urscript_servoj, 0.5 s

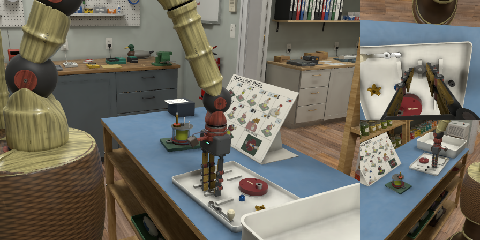R joints 26 22 36 99 1 23 -25, 487 -216 30, 1 0 -100, 3 100 0, 36. Torso joints 269. Camera -143 -969 553, 53 79 -30, 84 -55 2
servoj([0.4482, 0.3840, 0.6251, 1.7203, 0.0196, 0.4025, -0.4324])
rq_move(186)
set_torso([0.269])

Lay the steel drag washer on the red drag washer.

servoj([0.4513, 0.3820, 0.6257, 1.7223, 0.0213, 0.4028, -0.4459])
rq_move(217)
